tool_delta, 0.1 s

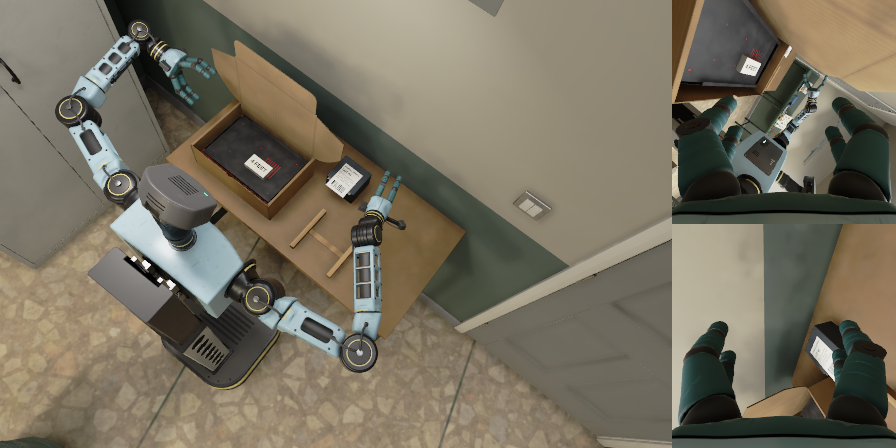R 275 1232 615, 36 47 81, -19 88 -43, 112, tips 19 -66 131, 19 66 131, -19 66 131, -19 -66 131. L -301 1184 933, 79 39 -48, 55 -80 25, 99, tips 19 58 131, 19 -57 131, -19 -58 131, -19 58 131. Base. Camera 1486, 9 92 38, 99 -10 0

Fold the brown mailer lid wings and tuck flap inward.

R499500500500500500500t500500500i500500500m500500500r500500500 L501499499500500500501t500500500i500500500m500500499r500500500 B489555492
